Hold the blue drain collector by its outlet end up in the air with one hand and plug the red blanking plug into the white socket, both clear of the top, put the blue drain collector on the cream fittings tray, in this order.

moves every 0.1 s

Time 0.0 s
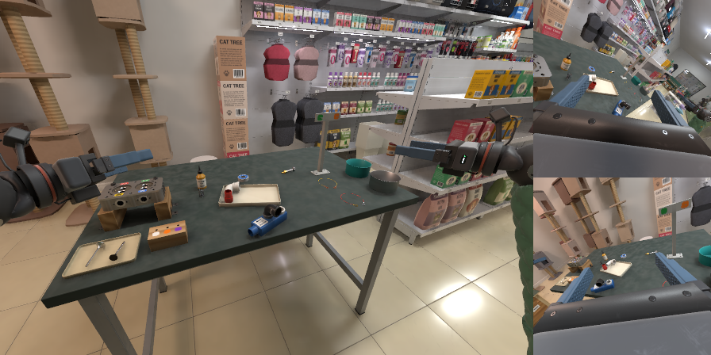C526 R588541373432507573574510567110e653650286 L432542350549507587580458458110e321610245

R499498499 L499499499
R499497498 L500498499
R500495498e500496500 L500495498e501498501
R500491499e500492500 L499491498e501494500
R499488498e500489500 L499488498e501490500
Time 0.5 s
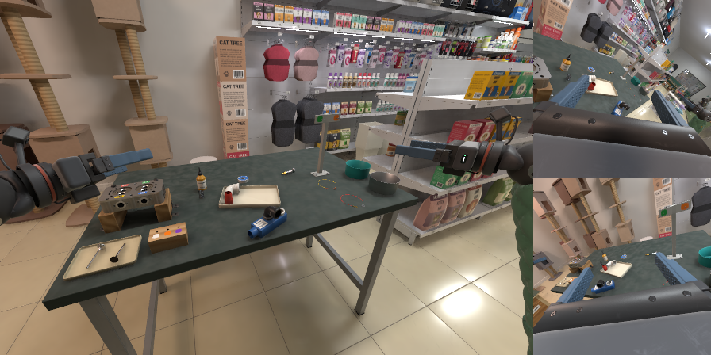C526 R588541373432507573574510567110e653651286 L432542350549507587580458458110e321611245

R499485498e500486500 L499485498e501487500
R499481499e500482501 L500481499e501483500
R499477499e500478501 L500478499e501480501
R500475498e501476502 L499475499e501479502
R500472498e503474504 L499472498e500477504
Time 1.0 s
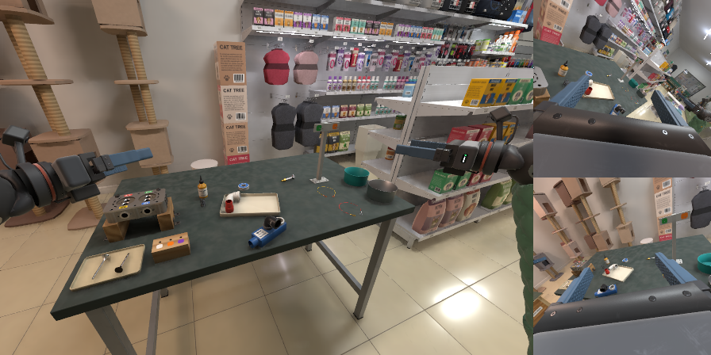C526 R589541373432507573574510567110e653651286 L432541350549507587580458458110e321611245

R499473499e503474504 L499474498e500478503
R499477499e501478501 L500478499e501481501
R499477498e500478500 L499478499e501480501
R499477498e500478501 L499477498e501480501
R500479498e500480500 L499480498e501482500
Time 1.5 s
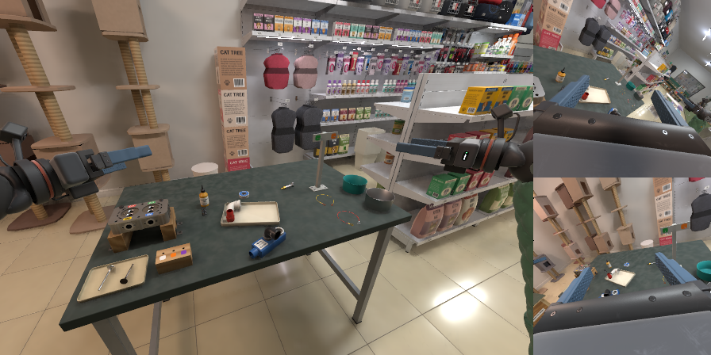C526 R588540373432507573574510567110e654650287 L432541350549507587580458458110e320610245

R500479499e500480501 L500479498e501482501
R499478499e500479501 L500479499e501481501
R499478498e500479501 L499479499e501481501
R499479498e500480500 L499479498e501482500
R499477498e501478501 L499477498e501481501
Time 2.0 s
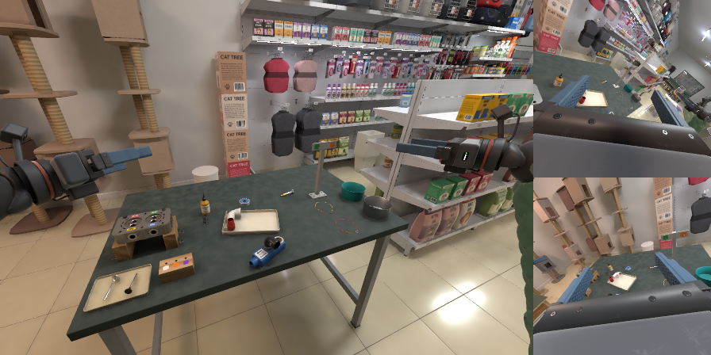C526 R588540373432507573574510567110e654650287 L432541350549507587580458458110e321610245

R500477498e500478501 L499478498e501481501
R500479498e499480500 L499479498e501481500
R499478499e500479501 L500478499e501481501
R499476499e501477502 L500476499e501479502
R499478498e500478501 L499478498e501481501
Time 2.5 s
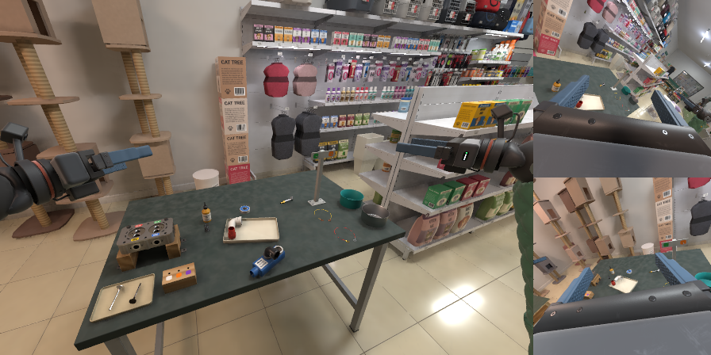C526 R588540373432507573574510567110e654650287 L433541350549507587580458458110e321610245

R499477498e501478501 L499478498e501481501
R499478498e500479501 L499479498e501482501
R500477498e500478501 L499477498e501480501
R500477498e500478501 L499478498e501480501
R499477498e501478501 L499478498e501480501
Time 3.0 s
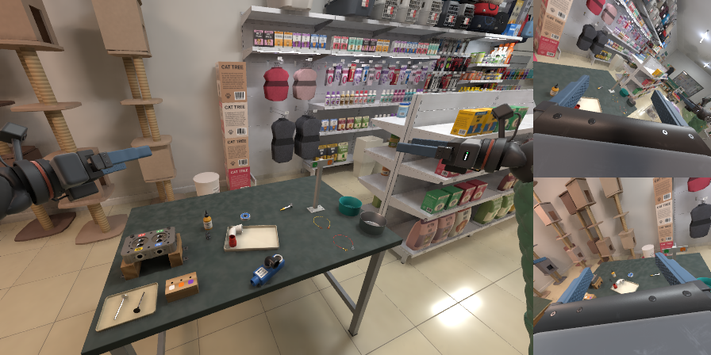C526 R589540373432507573574510567110e654650287 L432541350549507587580458458110e321610245

R499478498e501479501 L499478499e501481501
R499478499e500479501 L499478499e501481501
R499478499e500479501 L500479498e501481501
R499477498e501478501 L500478498e501481501
R499478498e500479501 L499478498e501481501
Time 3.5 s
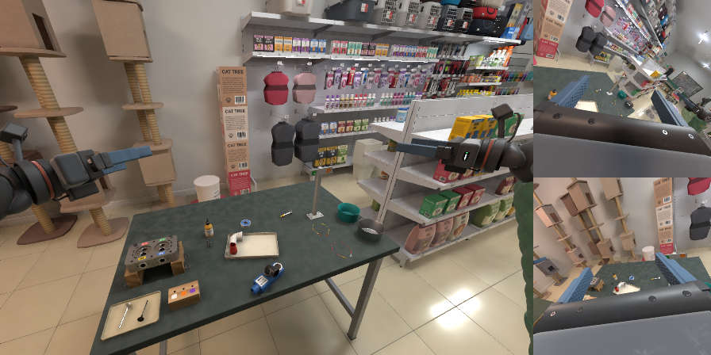C526 R588540373432507573574510567110e654650286 L433541350549507587580458458110e321610245

R500478498e500479501 L499478498e501481501
R499478498e500479501 L499479498e501481501
R499478498e500479501 L499479498e501482501
R499480498e500480500 L499480498e501482501
R499482498e499482499 L499482498e501483500
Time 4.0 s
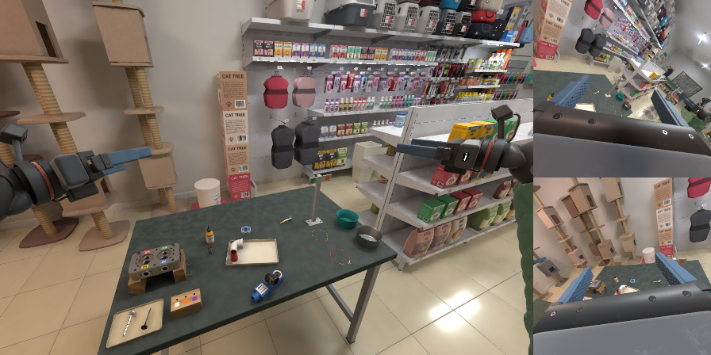C526 R588540373432507573574510567110e654650286 L433541350549507587580458458110e321610245

R499485498e497485498 L499485498e502486498
R500489498e498489499 L499489498e502491499
R500492498e500493501 L499493498e501495501
L499496499
hold
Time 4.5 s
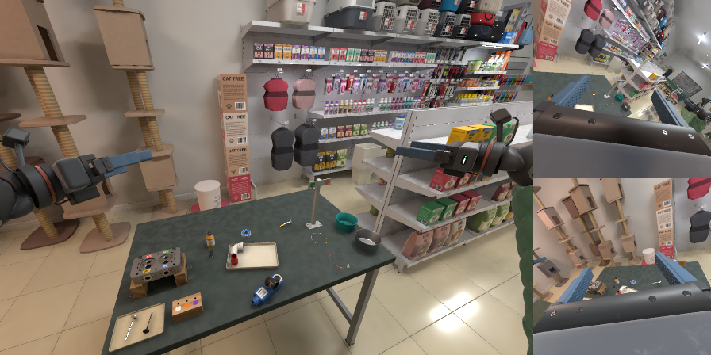C526 R589542373432507573574510567110e653651285 L432542350549507587580458458110e321610244

hold
hold
hold
R497500498503498497460 L502507502499500501460
R494503498505496494460 L504518507498500502460
R492505498507494492460 L505527512498500504460
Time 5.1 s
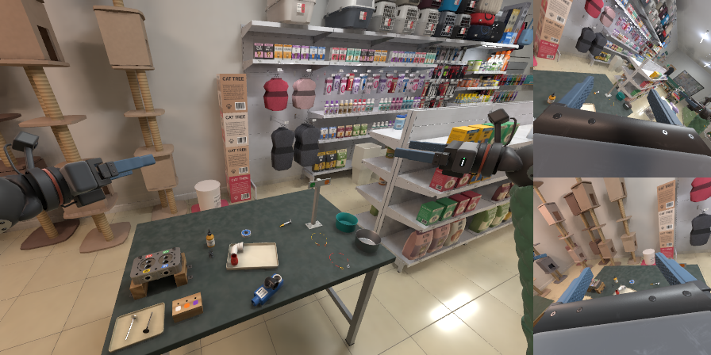C526 R588542373431507572572504569110e652651285 L433546352549509587581459458085e321612245

R490507498508493490500 L506534515497499505468
R490508498509492489500 L508540517496499505500e511518509
R490508497510492489467 L509544518495499506500e513520511
R490508497510492489500 L509545519495499506500e513519511
R491508498509492489500 L509545519495499506500e512517511
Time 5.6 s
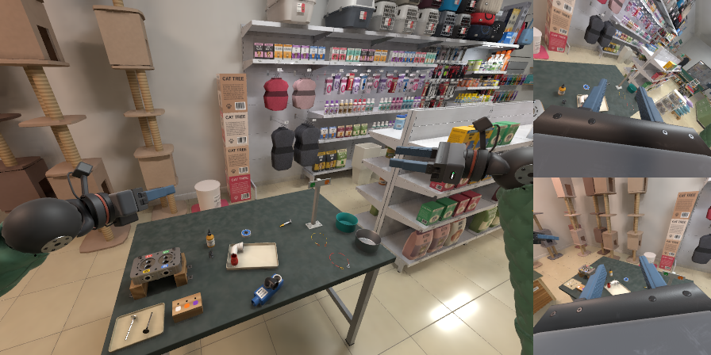C526 R582548372422511562559477577058e651653285 L438570362546521586586464463053e327621248

R491508497509492490500 L509545519495499506500e513516512
R490508497509492489500 L509544519495500506500e513516512
R490508497509492489500 L509545519495500506500e514516512
R490508498509492489500 L509546519495499507500e515517513
R490509498509492489500 L508544518495499507500
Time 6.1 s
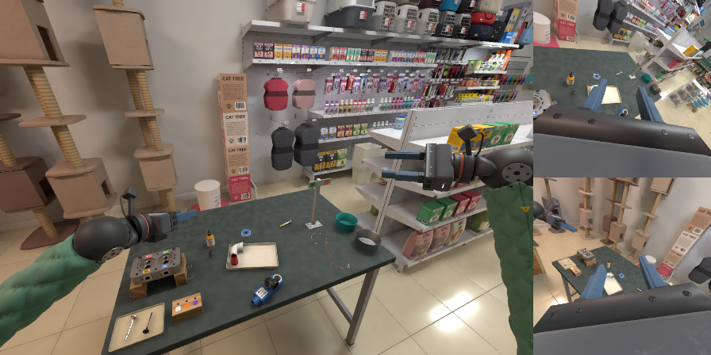C526 R577554372417517552540453579058e651652286 L444596374542535584590472466053e334630254

R491509498509492489500 L508544519495499506500
R491509497510491489500 L509545519495499506500
R490509497509492489500 L509544519496499506500e518516514
R490508497509492489500 L509544519496499506500e519516514
R491508497509492489500 L508544519495499506500e518514515
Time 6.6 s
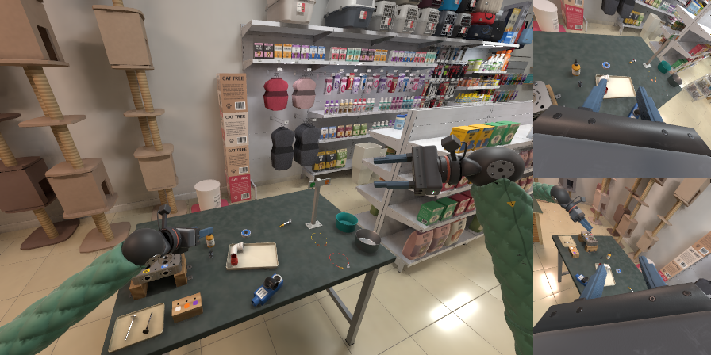C526 R572560371414527543515434573058e652650287 L449621386536546581593480470053e342637260

R491509498510492489500 L508545519495499506500e518513516
R491509498510492489500 L509546519495499506500e519513517
R491509498509492489500 L508544518495499506500e519511517
R491509498509492488500 L509545519495499507500e521511518
R491509498509492489500 L508544519495500507500e522510518
